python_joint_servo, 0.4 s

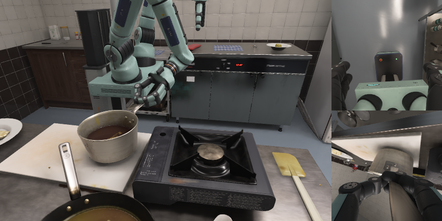R joints 18 24 1 137 -110 106 36, 260 -546 1023, -48 -77 -42, 87 -44 -20, 0, tips 0 -9 174, 15 0 166, -15 4 173. L joints -42 18 -2 95 -44 97 104, 442 14 1237, 0 0 -100, 0 -100 0, 152, tips 0 92 177, 15 -91 178, -15 -91 178. Torso joints 541. Camera 508 -1233 1356, -19 87 -46, 98 20 -3
right.servo_j([0.320, 0.420, 0.024, 2.395, -1.917, 1.847, 0.635])
right.gripper.move(0.000)
right.move_thumb(0.000, -0.009, 0.174)
right.move_index(0.015, 0.000, 0.166)
right.move_middle(-0.015, 0.004, 0.173)
left.servo_j([-0.731, 0.306, -0.038, 1.653, -0.776, 1.700, 1.817])
left.gripper.move(0.152)
left.move_thumb(0.000, 0.092, 0.177)
left.move_index(0.015, -0.091, 0.178)
left.move_middle(-0.015, -0.091, 0.178)
torso.move(0.541)

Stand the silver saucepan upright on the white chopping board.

right.servo_j([0.308, 0.489, 0.006, 2.390, -1.950, 1.888, 0.684])
right.move_thumb(0.000, -0.003, 0.172)
right.move_index(0.015, -0.016, 0.154)
right.move_middle(-0.015, 0.002, 0.172)
left.servo_j([-0.730, 0.305, -0.038, 1.655, -0.775, 1.699, 1.817])
